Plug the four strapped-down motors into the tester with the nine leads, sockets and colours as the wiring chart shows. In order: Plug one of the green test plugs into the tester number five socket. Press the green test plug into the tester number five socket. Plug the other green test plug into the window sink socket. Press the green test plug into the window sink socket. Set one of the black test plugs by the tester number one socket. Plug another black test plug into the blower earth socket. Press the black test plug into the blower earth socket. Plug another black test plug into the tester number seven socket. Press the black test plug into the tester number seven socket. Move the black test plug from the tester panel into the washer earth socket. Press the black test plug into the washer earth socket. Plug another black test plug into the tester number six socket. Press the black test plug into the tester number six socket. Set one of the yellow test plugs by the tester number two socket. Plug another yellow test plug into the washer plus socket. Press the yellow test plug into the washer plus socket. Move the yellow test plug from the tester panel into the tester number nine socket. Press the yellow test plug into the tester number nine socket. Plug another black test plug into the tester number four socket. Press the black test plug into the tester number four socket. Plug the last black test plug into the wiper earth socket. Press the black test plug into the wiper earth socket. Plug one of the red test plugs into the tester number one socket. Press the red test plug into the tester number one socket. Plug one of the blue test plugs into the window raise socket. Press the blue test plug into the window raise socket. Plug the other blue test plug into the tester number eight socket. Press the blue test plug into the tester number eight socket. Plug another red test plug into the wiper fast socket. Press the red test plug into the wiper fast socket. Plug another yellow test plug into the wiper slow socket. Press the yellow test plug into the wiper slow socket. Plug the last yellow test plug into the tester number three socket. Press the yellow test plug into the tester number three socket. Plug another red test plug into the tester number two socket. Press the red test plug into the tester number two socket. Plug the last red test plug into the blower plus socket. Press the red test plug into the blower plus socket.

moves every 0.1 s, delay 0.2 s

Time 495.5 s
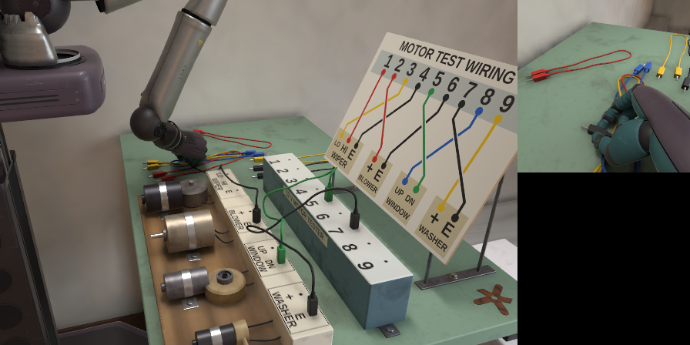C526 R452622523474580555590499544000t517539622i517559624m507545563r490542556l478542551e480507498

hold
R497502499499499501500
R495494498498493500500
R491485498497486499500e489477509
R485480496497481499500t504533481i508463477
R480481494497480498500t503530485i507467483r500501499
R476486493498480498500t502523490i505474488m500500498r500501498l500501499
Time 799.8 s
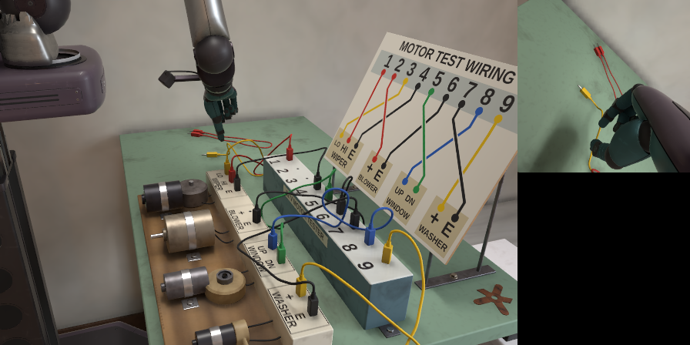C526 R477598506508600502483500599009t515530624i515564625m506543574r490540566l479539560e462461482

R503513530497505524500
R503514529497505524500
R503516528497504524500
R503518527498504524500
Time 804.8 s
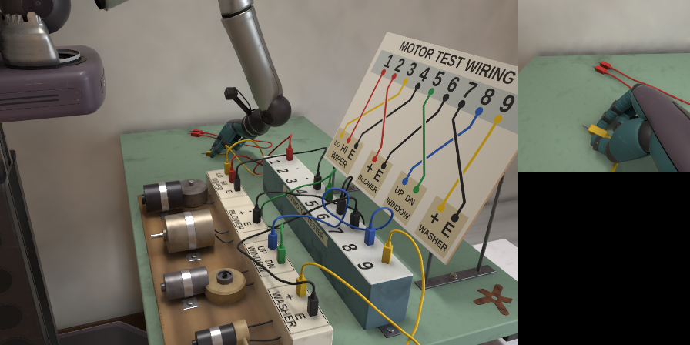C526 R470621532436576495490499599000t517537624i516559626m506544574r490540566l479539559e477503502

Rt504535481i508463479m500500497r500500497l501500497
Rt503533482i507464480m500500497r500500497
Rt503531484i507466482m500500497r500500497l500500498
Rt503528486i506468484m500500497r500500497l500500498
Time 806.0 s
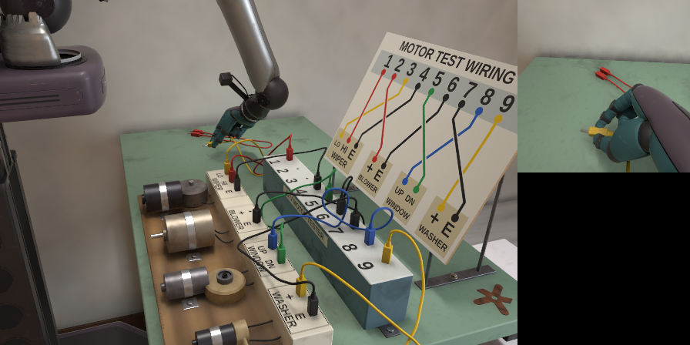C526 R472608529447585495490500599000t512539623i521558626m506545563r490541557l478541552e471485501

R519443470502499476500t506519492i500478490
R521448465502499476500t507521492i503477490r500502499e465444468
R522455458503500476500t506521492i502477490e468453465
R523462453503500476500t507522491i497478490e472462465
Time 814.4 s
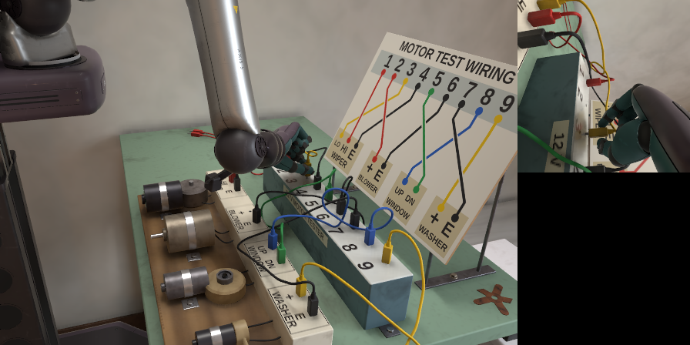C526 R522595454568566531489468594004t507535623i515564626m507545563r490543556l478542551e475484433

Rt506497501m500500506l501499503
R500496501t505498501m500500504r500499507l501499505
Ri500499500m500498504r500499505l500500503
Rm500499504r500499504
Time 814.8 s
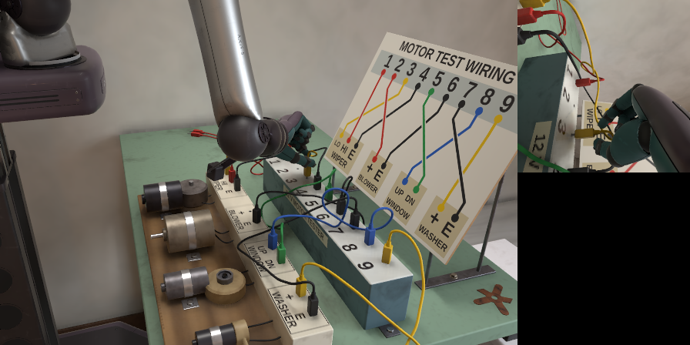C526 R523592455568566531489468594006t513532624i515563625m507544569r490541561l478540555e474481435

Rt501500500m500499504r500500502l500500502
Rt501506500i501495500m499501503l501499502
hold
Ri501495500
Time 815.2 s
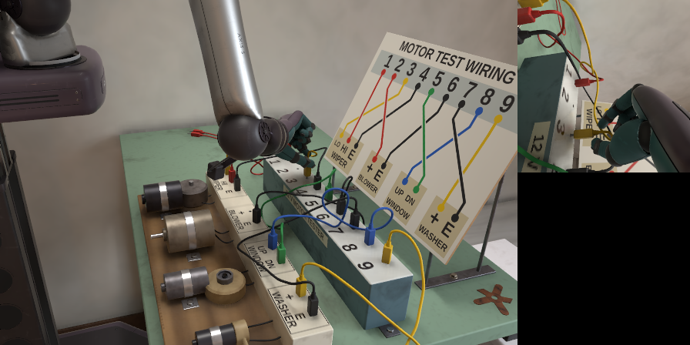C526 R523591455568566531489468594004t515533625i515561626m507543573r490541565l478540559e474481435

Rt500505500i500495500
Rt500505500i500495500
Rt500505500i500494500
R499500500t501505498i501494498
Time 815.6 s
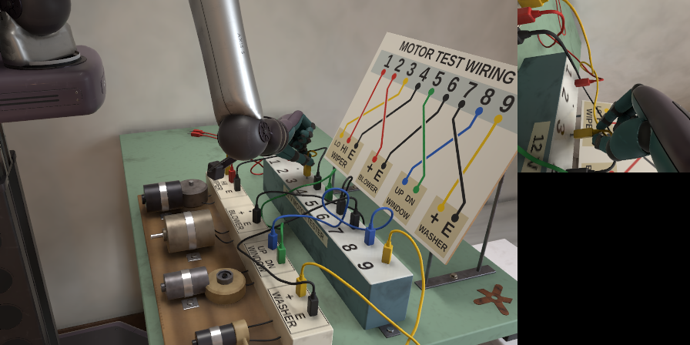C526 R523591455568566531489468594000t515538625i516557626m506543574r490541566l479539559e474481435

Rt501510496i502489496m500500498r500500498l500500499
Rt502515494i503484494m501500497r500500497l500500497
Rt502516495i503484495l501500497
Rt502516495m500500497r500500497
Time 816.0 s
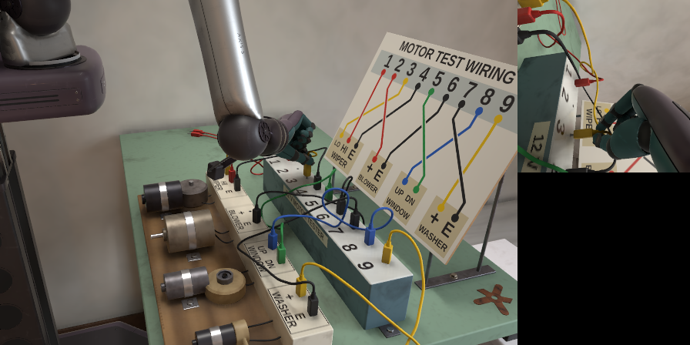C526 R523591455568566531489468594000t514540624i516554626m506543572r490541564l479539558e474481435

Rt502517494i502483493m500500497r500500497l501501498
R499501500t502519493i502480492m500500497l500500498
R499504500t503519493m500500497r500500497l500500498
R499506500m500500497l500500498
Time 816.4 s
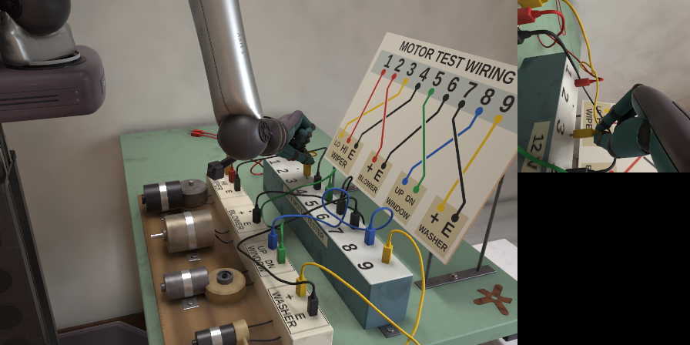C526 R523591455568566531489468594000t513541624i516553626m506543569r490540561l479540555e474481435

R498508499i501482492m500500497r500501497l500501498
R498510498m500500497l500501498
R498512498r500501498l500501498
R499512499m500501498r500501498
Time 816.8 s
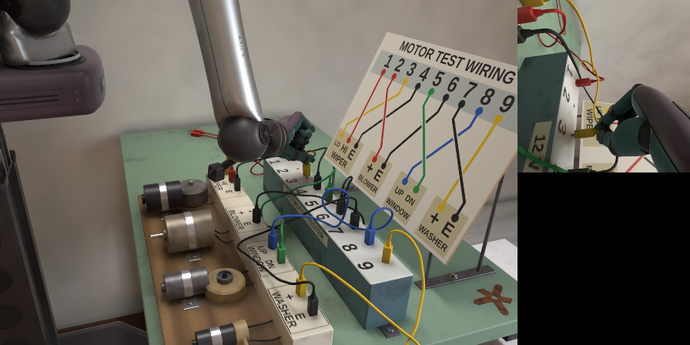C526 R523592455569566531489467594000t509546623i516553626m506543565r490541558l479540553e475483434

R499512499l500501499
R499513499r499501499
hold
hold
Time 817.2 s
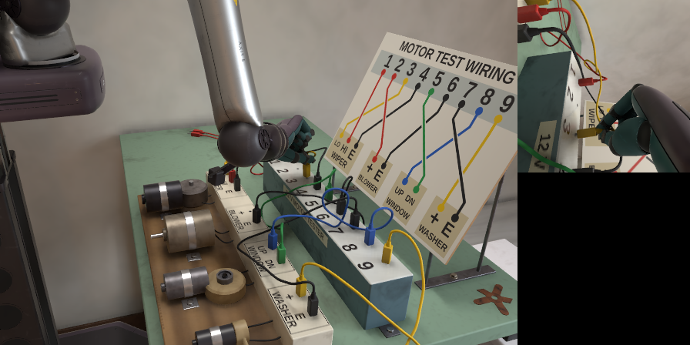C526 R523594455569565531489467594000t508549622i516554626m506545564r490542556l478542551e476484434

hold
hold
R498505500t508508497i503482493
R499501500t507498500i501493497m500500502r500499504l501498502
R499500500t507486502i500505499m500499508r500498508l501497505
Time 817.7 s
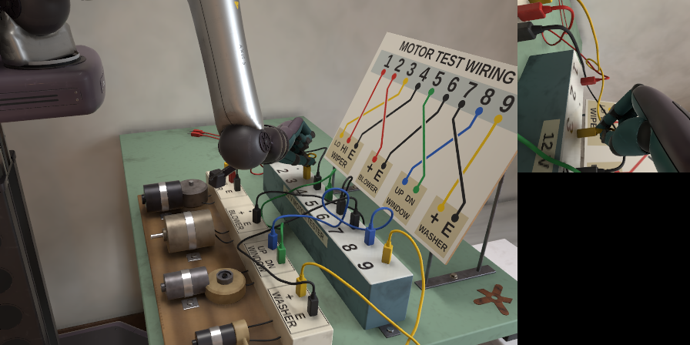C526 R524594455569565531489467594000t508548622i516554626m506545564r490542556l478542551e476485434

R499498500t507482503i499510500m500499506l501498508
Rt507482503i499511500
Rt505487501i499509500m500500502r500500502
R498498500t501496500i500503500m500500502r500500502
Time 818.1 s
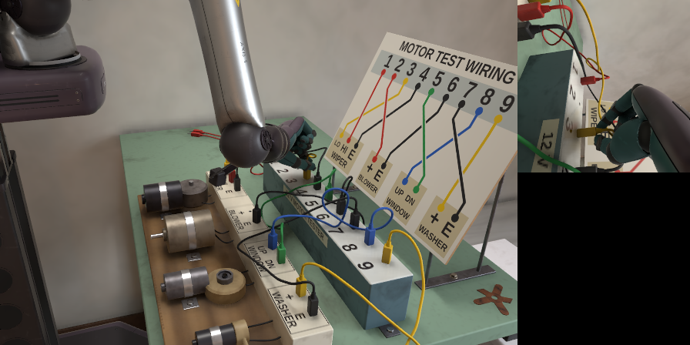C526 R524594455568566531489468594006t515532624i516562626m506544570r490540564l479539558e475484434

R496497500t499501500i499500500m500500502
R484488498i500499500m500500502
R471477499499500501500t499503500m500500502
R463463507498502506500i500499500
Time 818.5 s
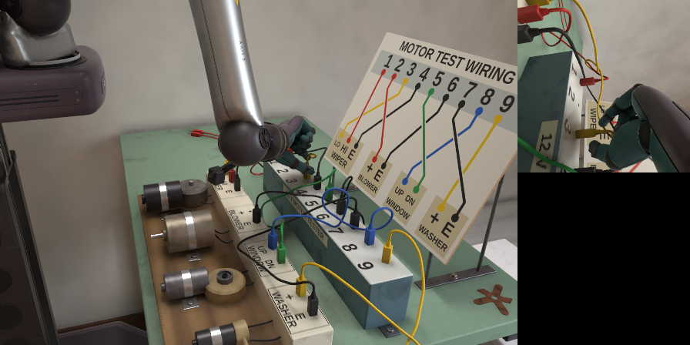C526 R522593455568566531489468594011t515528625i515565625m507544572r490540566l479539559e475482434

R463455519496504512500m500500501
R467459537495505517500e464439540
R469468551495505519500
R470479560495505521500
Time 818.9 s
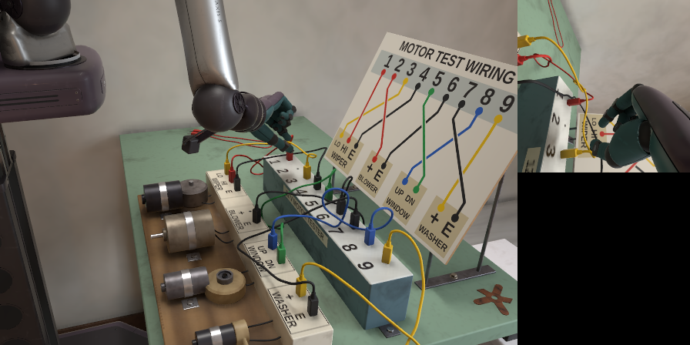C526 R510580460562575525496471596008t515530624i515564625m507543574r490540566l479539559e465465442

R471486563495505521500
R471490564496505521500
R471493565496504520500
R471495565497504520500
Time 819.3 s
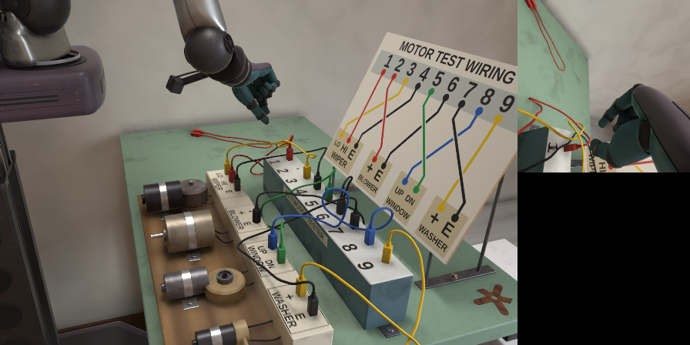C526 R500575480543589517509477597008t515530624i515564625m507543574r490540566l479539559e454451458

R471496564497504521500
R471497564498504521500
R471498564499504521500
R472500564499503520500
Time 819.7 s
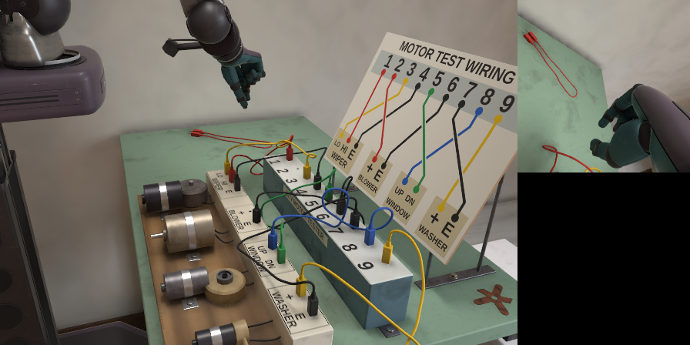C526 R489574502520597512518484597008t515530624i515564625m507543574r490540566l479539559e446446468

R472502564500503520500
R472504563500503520500
R472507563501503521500
R473512561501503521500
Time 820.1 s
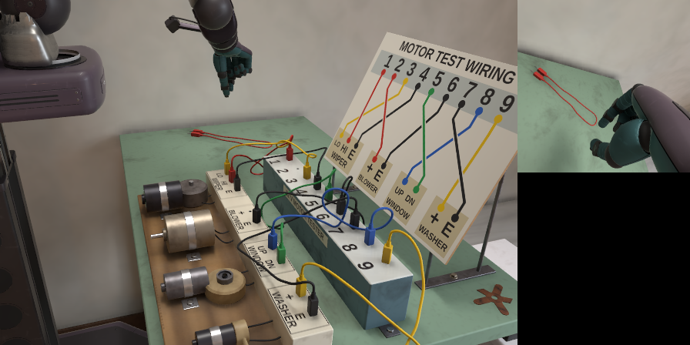C526 R479575524497599511525490596008t515530624i515564625m507543574r490540566l479539559e444446477

R473518560502503521500
R475527557503503520500
R477535552504503520500
R480546544504502520500
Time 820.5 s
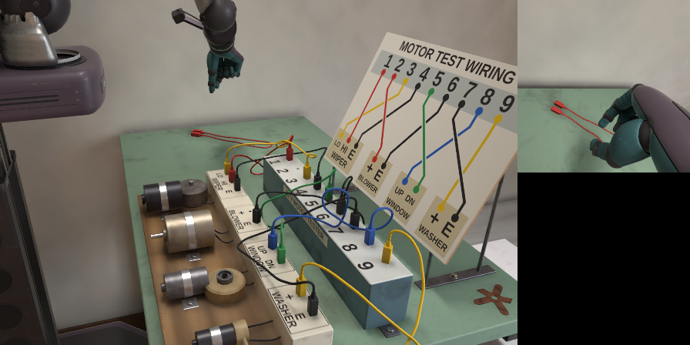C526 R469581545473596512529496595008t515530624i515564625m507543574r490540566l479539559e451453487

R484554536505502520500
R488558528505502519500
R491558520505502517500
R494552513505502514500
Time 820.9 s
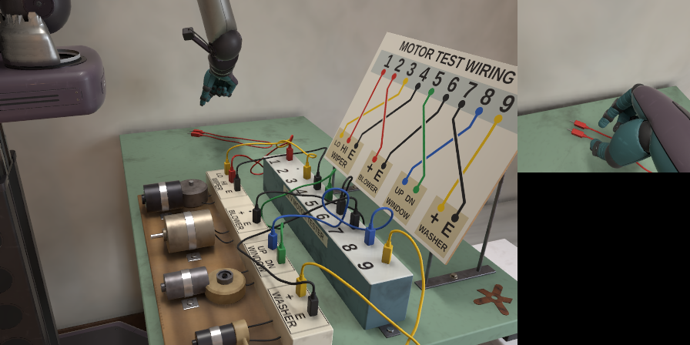C526 R462598560452586517532499595008t515530624i515564625m507543574r490540566l479539559e465473498

R496543507505502512500
R499528502
hold
hold
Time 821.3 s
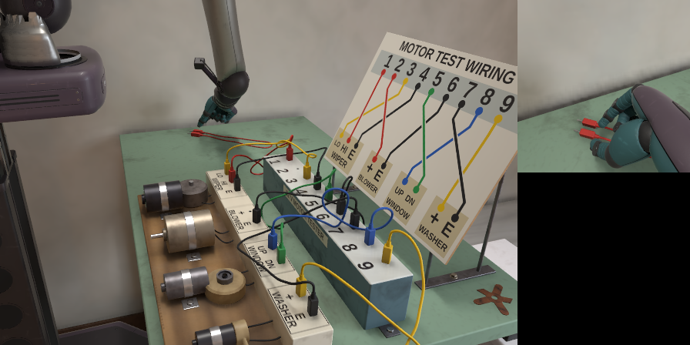C526 R460613564439576522534500594008t515530624i515564625m507543574r490540566l479539559e474492501

hold
R499499499
hold
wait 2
R500499498
